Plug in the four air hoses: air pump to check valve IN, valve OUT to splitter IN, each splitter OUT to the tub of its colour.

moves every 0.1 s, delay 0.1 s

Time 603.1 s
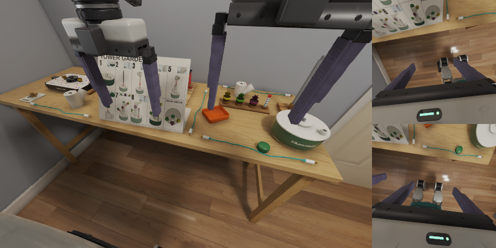C543 R529537299500600500596500471128e586482252 L466549318500600500596500471128e401483279 E517542

hold
R500497500 L500497500
R500490500e500491500 L500490500e500491500
R500482500e500482500 L500482500e500482500
R500479500e500478500 L500479500e500478500
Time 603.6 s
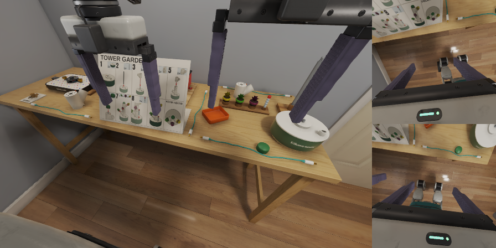C543 R529536299500600500596500471128e586482252 L466548318500600500596500471128e401483279 E517542

R500481500e500480500 L500481500e500479500
R500486500e501484500 L500486500e500484501
hold
hold
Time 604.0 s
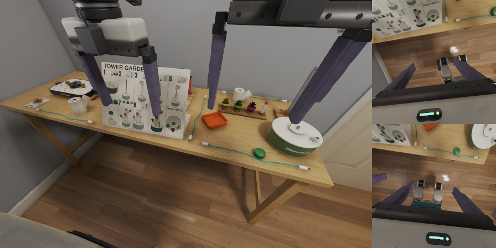C542 R529537299500600500596500471128e587482252 L466549318500600500596500471128e401483280 E517542

hold
hold
hold
hold
R498500500500501501500
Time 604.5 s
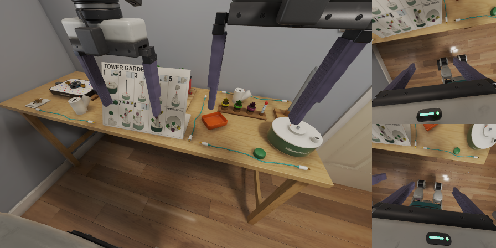C543 R529537299500600500596500471128e586482252 L466549318500600500596500471128e401483279 E517542

R495501498499502502500
R492503496498504505500
R488505494496506507500
R484505492495509510500
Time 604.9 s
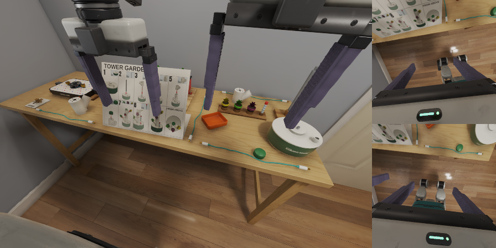C543 R525538297493600497594505465128e588484253 L466549318500600500596500471128e401483280 E517542

R480505490493511512500e508504500
R476504488491513514500e509504499
R473502486489516515500
R470499485486519517500
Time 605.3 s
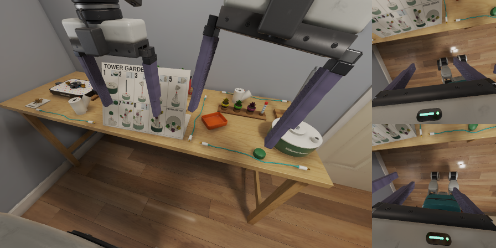C543 R515540292472595488582517446128e592486253 L466549318500600500596500471128e401483280 E517542

R467495485483522518500
R466490485479524519500e514511499
R466484486475526520500
R467478490471528520500
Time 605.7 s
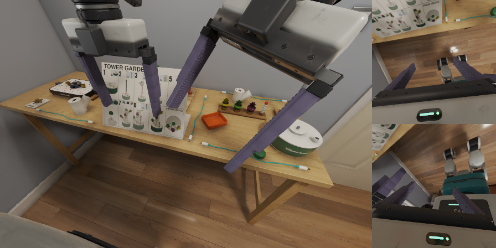C543 R500536285440577477551514415128e598491253 L466549318500600500596500471128e401483280 E517542

R470473494467529519500
R474468500461530519500
R479465507456531519500
R485464516452531519500
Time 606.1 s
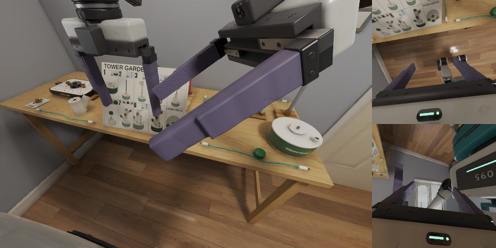C543 R488522285412541477510468406128e606499252 L466549318500600500596500471128e401483279 E517542

R492465526447531519500
R501468536442530520500
R511474547438530522500
R520482556436529523500
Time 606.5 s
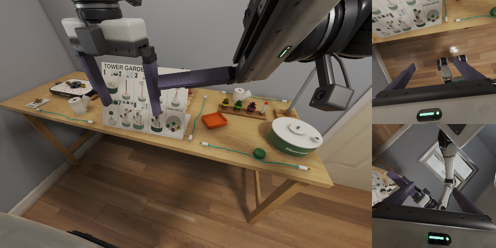C543 R488508300400502504496406465128e614507249 L466549318500600500596500471128e401483279 E517542

R528492562437528524500
R534501562442528523500
R539508558449527521500
R541511552456526518500
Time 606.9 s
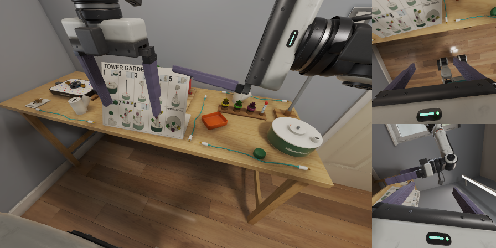C543 R502508327413493549532417545128e619515246 L466549318500600500596500471128e401483280 E517542

R540514544463524513500e505508497
R537517535468522508500e502506500
R534520525472519502500e500502501
R531526515475516496500e498497501
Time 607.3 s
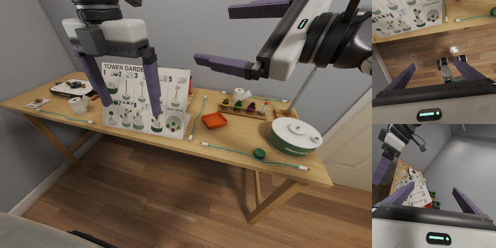C543 R519516343434515574560452564128e621517245 L466549318500600500596500471128e401483280 E517542

R528532506478514490500e496492502
R526538497478511486500e495488502
R527544488478508482500e494485501
R530547481479507478500e492481500
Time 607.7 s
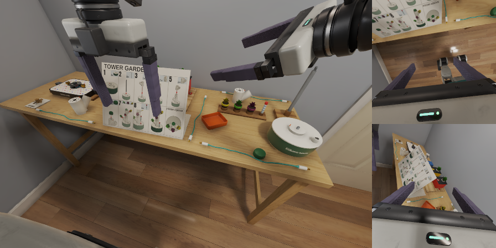C543 R531532342453551572563462568128e619513246 L466549318500600500596500471128e401483280 E517542

R534547475479505475500e491477498
R539543470479504474500e490476497
R544537466479504474500e490476496
R547529463480504475500e489476495
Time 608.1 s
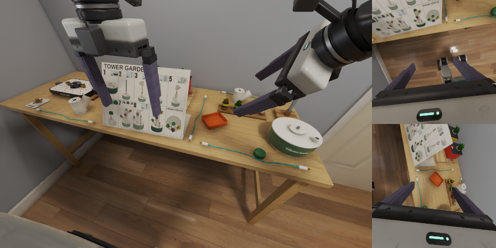C543 R548551329484583553553462575128e615503244 L466549318500600500596500471128e401483279 E517542

R547521462480503476500e489478495
R545514462481503478500e489480495
R542507463482503481500e490481494
R538501464484503483500e491483494
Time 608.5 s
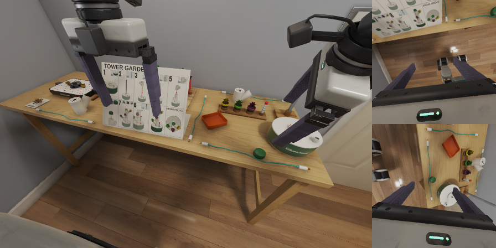C543 R567557312515595528545468583128e611495241 L466549318500600500596500471128e401483279 E517542

R534498467486504485500e491485494
R528496471487503488500e492487495
R522494476489503490500e493489496
R518494480491503492500e494492497
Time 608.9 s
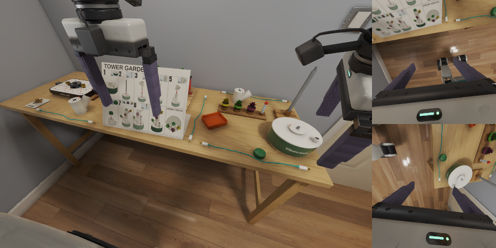C543 R580556299533594509544476587128e608489238 L466549318500600500596500471128e401483279 E517542

R514495484493502494500e496494497
R509497489495501496500e497496498
R504498495
hold
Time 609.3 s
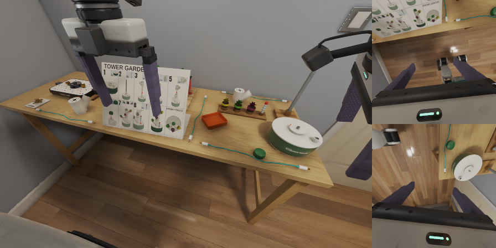C543 R584554294539592501544480588128e607487237 L466549318500600500596500471128e401483279 E517542

hold
R500500500
hold
L498499501
L495498502501498500500
L493496503502497499500
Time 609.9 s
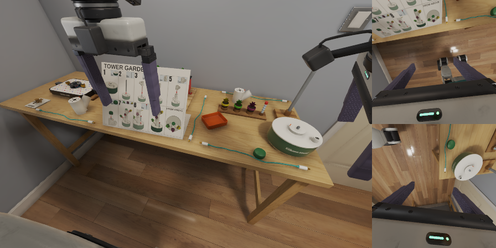C543 R584554294539592501544480588128e607487237 L465548318500600501596500472128e401483279 E517542

L490495504502497498500e492499491
L487494505502496498500e491499489
L485494505503495498500e489501489
L483493506503494498500e487503487
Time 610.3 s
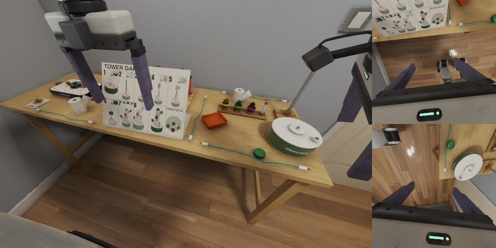C543 R584554294539592501544480588128e607487237 L460546320503600504598498478128e396484275 E517542

L480492506503494497500e486504486
L478492506503493497500e484506484
L476492506504493496500e483508483
L476493505504493496500e481510482
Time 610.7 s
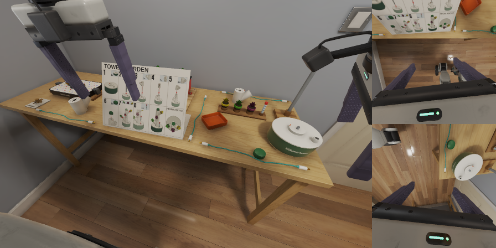C543 R584554294539592501544480588128e607487237 L450542323508599510599493488128e389486267 E517542

L475493504503492495500e481512482
L475495503503492494500e481514482
L476497503503493494500e480517482
L477498502503494493500e481520484
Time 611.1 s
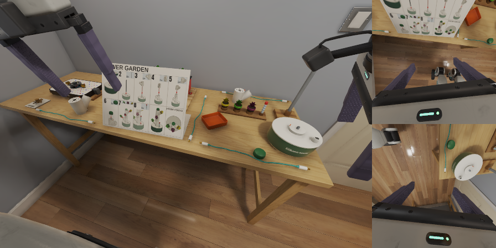C543 R584554294539592501544480588128e607487237 L439540324516597516599484499128e380493260 E517542

L479500501502494493500e481523485
L481502501502495492500e483525488
L485504501502496491500e484527490
L489506502502497491500e485529493
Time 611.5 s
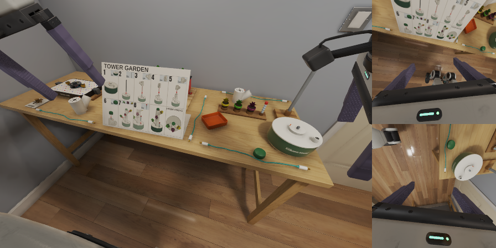C543 R584554294539592501544480588128e607487237 L431540325527594521595471505128e372505254 E517542

L493508502501498492500e488528498
L498509502501500492500
L503509503501501492500
L508508504501503492500e495529510
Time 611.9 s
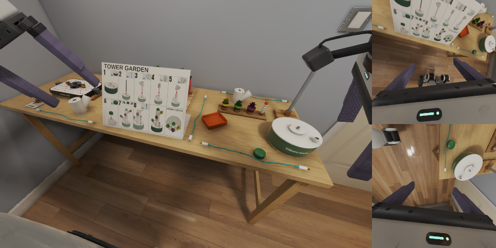C543 R584554294539592501544480588128e608487237 L430544326540589523591458505128e367518254 E517542

L513507504501504492500e497530515
L517507505501506493500e499528517
L521505504502507495500e501524520
L525503504503508496500e504520523
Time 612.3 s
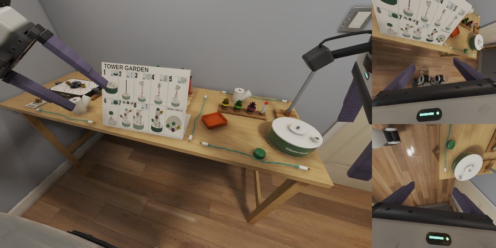C543 R584554294539592501544480588128e607487237 L437547328551583521586449497128e366530261 E517542

L528500503503509497500e507516525
L529499503503509498500e509513527
Re500499501 L530497502504510500500e511507527
Re500502500 L531496501505510501500e512501526
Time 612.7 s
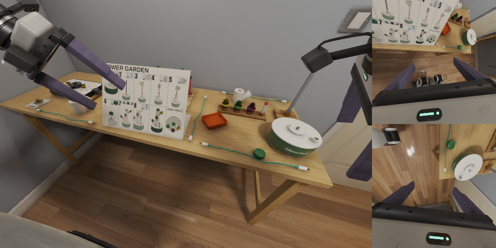C543 R584554294539592501544480588128e607487237 L450548329556581518583447483128e370537272 E517542

L532493499506510502500e514497526
Re500500500 L530492499506510504500e515492525
L528493498506510505500e515489523
L526492498507509505500e515486520
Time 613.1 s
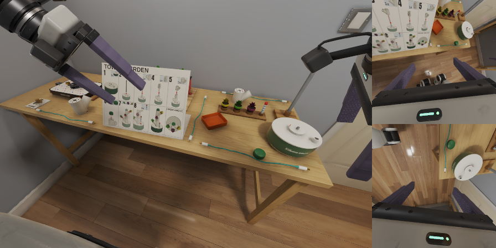C543 R584554294539592501544480588128e607487237 L463544329554583517582454465128e377533284 E517542

L523492497507508506500e514484517
L521492497507507507500e514481515
L519492497507506507500e514478512
L516493497508505507500e513479509
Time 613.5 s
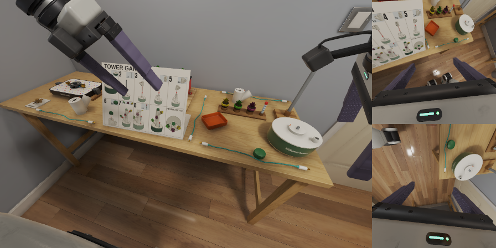C543 R584554294539592501544480588128e607487237 L473541328547586520581467452128e383524291 E517542

L513493498508504507500e512478506
L510493499507504508500e512476504
L509493499507503508500e511478503
L507493499507502507500e510481502
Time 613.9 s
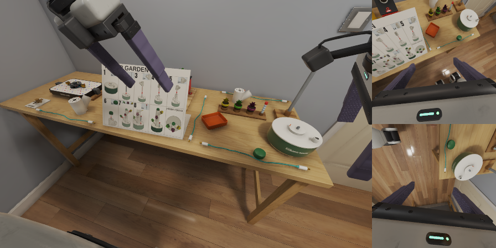C543 R584554294539592501544480588128e607487237 L478537327537589528581483444128e389514293 E517542

L505494500507502506500e508482499
L503495501506501506500e507483498
L502495500505501506500e507484498
L502495500504501505500e506486498
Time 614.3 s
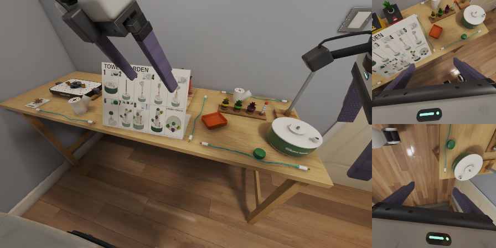C543 R584554294539592501544480588128e607487237 L479535327529589535581497442128e392507293 E517542

L501496501504500504500e505488497
L501497501503500503500e504491497
L500497500503500502500
L500498500
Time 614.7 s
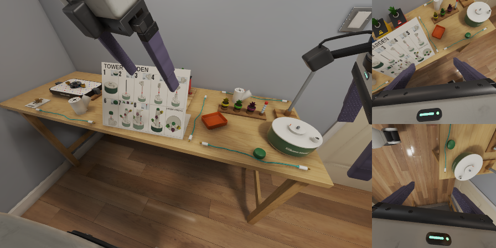C543 R584554294539592501544480588128e607487237 L480533327525588540581504442128e394502292 E517542

L500499500501500501500
hold
hold
hold
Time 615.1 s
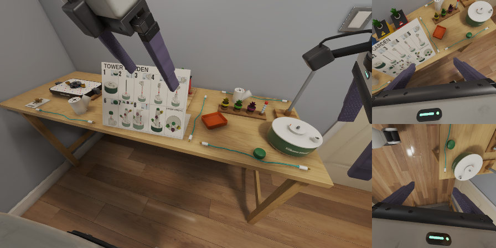C543 R584554294539592502544480588128e607487237 L480533327524588540581505442128e394502292 E517542

B502500500
B508500500
B518500500
B529500501
B539500501
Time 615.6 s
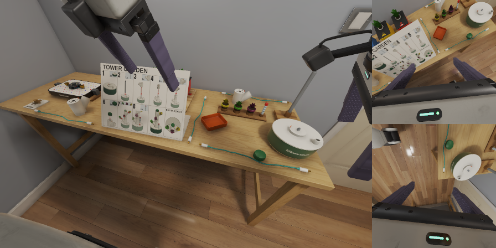C542 R584553294539592502544479587128e608487239 L480533327524588541581505442128e395502294 E517542

B548500501
B555500501
B560500501
B564500501
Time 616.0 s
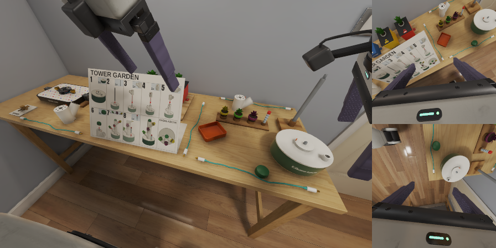C542 R584554294539592502544480588128e608487240 L480533327524588541581505442128e395502295 E517542

B566500501
B565500501
B563500501
B559500501
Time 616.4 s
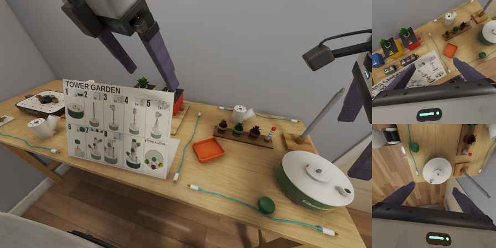C543 R584554294539592501544480588128e608487240 L480533327524588540581505442128e395502295 E517542

B554500501
B547500500
B539500500
B530500501
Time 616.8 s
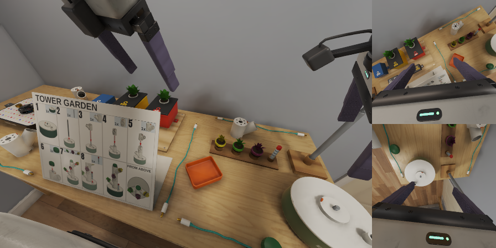C543 R584554294539592501544480588128e608487239 L480533327524588540581505442128e395502294 E517542

B519500501
B508500500
hold
hold
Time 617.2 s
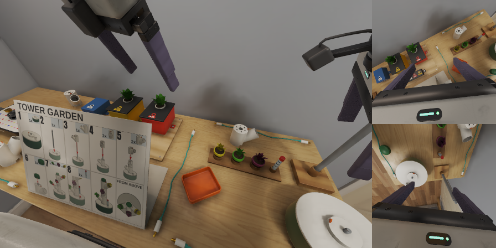C543 R584554294539592501544480588128e607487237 L480533327524588540581505442128e394502292 E517542

hold
hold
hold
hold
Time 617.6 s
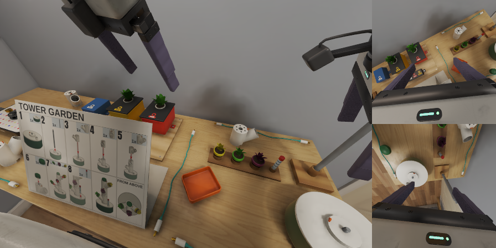C543 R584554294539592501544480588128e607487237 L480533327524588540581505442128e394502292 E517542

E495502
E475510
E450519
E434525
E440523
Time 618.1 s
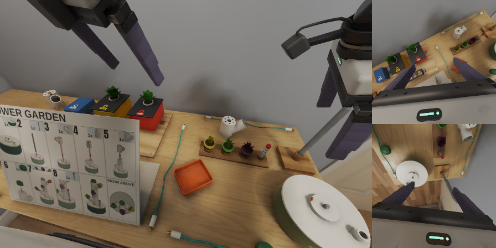C546 R572552308539592508529480594128e605486255 L463532323517588544590505456128e385501274 E508546

hold
hold
hold
hold
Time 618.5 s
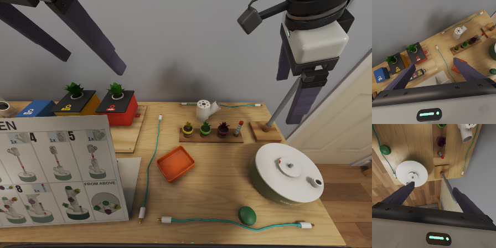C549 R561551317537592513516480597128e600485269 L451531318511588546595505468128e380500260 E500549

hold
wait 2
R501503504500499499500 L505496499
R502506509499498498460 L511491497500499500460
R505511515499497496460 L520485495501498500460
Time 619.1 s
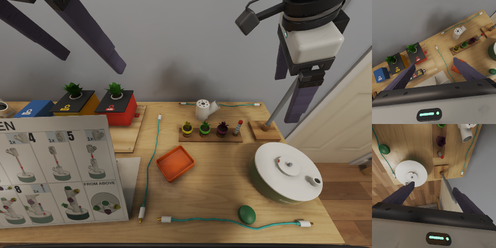C549 R562552319538591513515480597128e599486271 L454529318511588546595505468128e382498261 E500549

R506514520499497495460 L527480493501498499460
R507518526498496494460 L534478492502497499500
R508521531498494493460 L539479493502497499460e531473508
R509522533498493492460 L540490497502497499460e531477508
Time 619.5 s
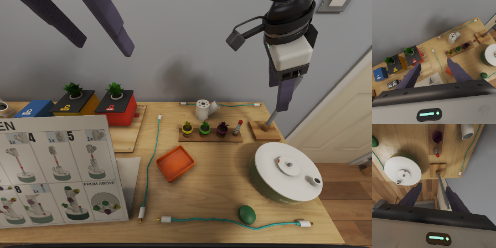C549 R565560330546588513507482598059e594489278 L468520315509587548596505473088e394487264 E500549

R509522532499494492471 L539504501502497499460e529484511
R508522532499494492500 L537518506502497499460e528491514
R509522533498494493500 L537529510501497498460e527496517
R509521533498494493500 L537534512502497498500
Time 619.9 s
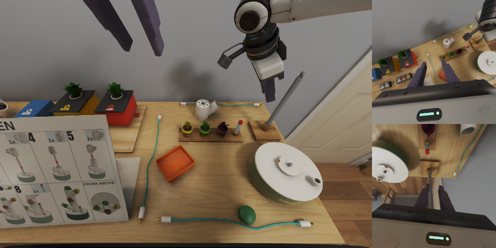C549 R569570345555582514496486599030e586496287 L485526317508586551597504478048e407482271 E500549

R508521533499493492500e480514516 L537536513502497499500
R508521532499493492500e481518516 L536537513502497499500
R508521533499494492500e486527517 L536537513502497498500
R508523532499494492500e485530517 L534536513502497498500
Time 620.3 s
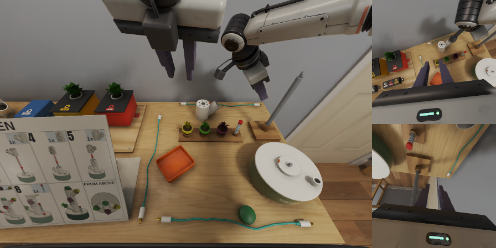C549 R572579359563576517485490598030e578505295 L501543323506584554599503483031e422483279 E500549

R508523532498493492500e485531514 L531535515502497499500
R507524530498493493500e485533513 L521533520502497499500
R506527527499494493500e486535511 L509532525502497498500
R506528523499494493500e487535509 L495530532502497498500
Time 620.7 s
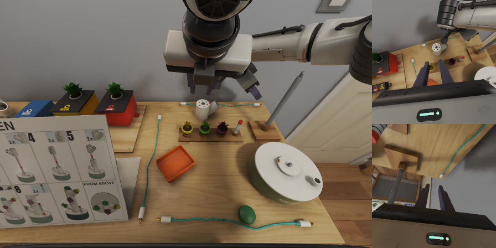C549 R575590372569569521476495597030e571520301 L510558331504583556599502489031e433488286 E500549

R505528520499494493500 L485528537502497499500
R504523515499495494500 L479526539502497499500
R502517511500496496500e492522502 L477526540502497499500e486517509
R502510506500498498500e497515501 L477525538502497499500e488516508
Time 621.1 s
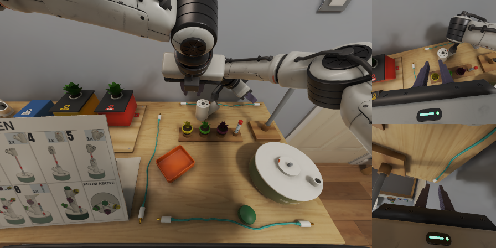C549 R577600379574563525469500595030e565532303 L502570348503581558600501493031e430496291 E500549

R501505503500499499500e499507500 L478523536502497499500e490517508
L482519529502498499500e492515506
L487514522502498500500
L493508513
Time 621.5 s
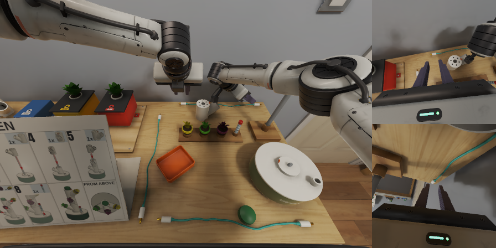C549 R578602380574562525468500595030e565534303 L494578361501580560600500497031e426503294 E500549

R501500500 L497503506
hold
hold
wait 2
R503502501
